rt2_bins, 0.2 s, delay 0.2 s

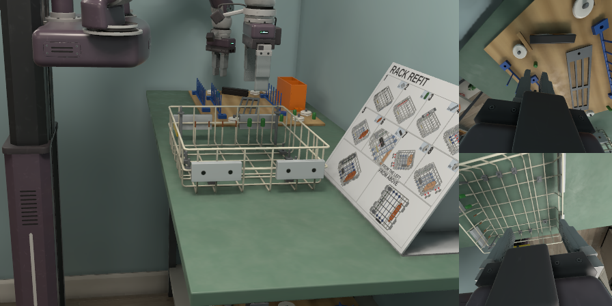R 363 -298 226, 0 0 -100, 0 -100 0, 94. L 427 509 97, -1 0 -100, 70 -71 -1, 22. Base. Camera 70 -1498 459, 19 93 -31, 98 -18 4

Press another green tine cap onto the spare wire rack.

0 128 128 128 128 128 128 0 128 128 100 128 128 128 196 128 128 128
